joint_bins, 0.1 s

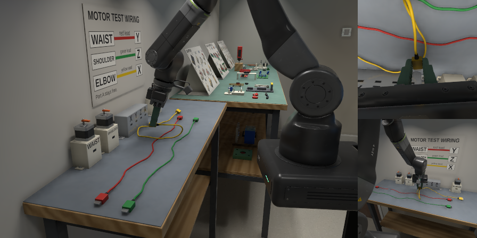R joints 18 40 97 11 29 -29, 518 -196 61, 27 1 -96, -3 100 1, 19. Torso joints 488. Camera 332 744 362, 10 -95 -29, -99 -10 -1

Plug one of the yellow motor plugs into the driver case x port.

126 131 124 121 127 147 0 128
